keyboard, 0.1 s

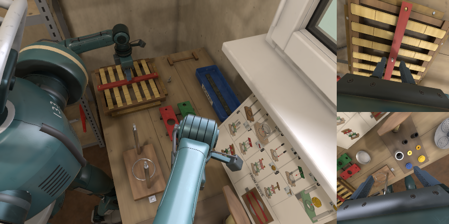R 57 573 226, 0 100 0, -2 0 -100, 110. L -172 763 782, 0 100 0, 34 0 -94, 38. Base. Camera 845, 1 80 60, 100 -1 0

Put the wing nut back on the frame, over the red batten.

L> d15 r2 w3 q3 z5
